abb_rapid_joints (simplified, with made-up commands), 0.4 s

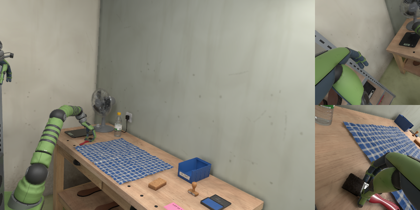R joints -10 42 -33 61 -31 86 107, 677 -492 15, 2 4 -100, -46 -89 -4, 38, tips 15 15 147, 23 68 143, 6 68 144. L joints -89 28 -60 34 -12 109 24, 361 20 508, 0 0 -100, -100 0 0, 118, tips 15 27 141, 23 -110 144, 6 -110 144. Torso joints 216. Camera -1447 -578 816, 95 -21 -21, -19 -98 10
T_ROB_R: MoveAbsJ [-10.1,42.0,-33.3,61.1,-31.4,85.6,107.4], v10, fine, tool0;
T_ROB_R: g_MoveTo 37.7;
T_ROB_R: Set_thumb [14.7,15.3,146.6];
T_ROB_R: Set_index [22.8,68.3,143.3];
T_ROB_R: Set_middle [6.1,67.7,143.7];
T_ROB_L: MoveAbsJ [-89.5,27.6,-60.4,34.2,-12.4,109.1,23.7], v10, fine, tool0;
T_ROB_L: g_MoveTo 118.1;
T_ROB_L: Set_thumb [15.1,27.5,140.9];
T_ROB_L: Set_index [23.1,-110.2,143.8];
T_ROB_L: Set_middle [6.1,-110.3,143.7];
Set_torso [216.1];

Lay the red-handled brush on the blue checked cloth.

T_ROB_R: MoveAbsJ [-10.8,42.5,-33.8,61.1,-30.1,88.0,111.0], v10, fine, tool0;
T_ROB_R: g_MoveTo 22.8;
T_ROB_R: Set_thumb [15.1,24.8,147.4];
T_ROB_R: Set_index [22.3,63.8,142.5];
T_ROB_R: Set_middle [6.1,64.0,142.6];
T_ROB_L: MoveAbsJ [-89.4,27.7,-60.4,34.1,-12.4,109.1,23.7], v10, fine, tool0;
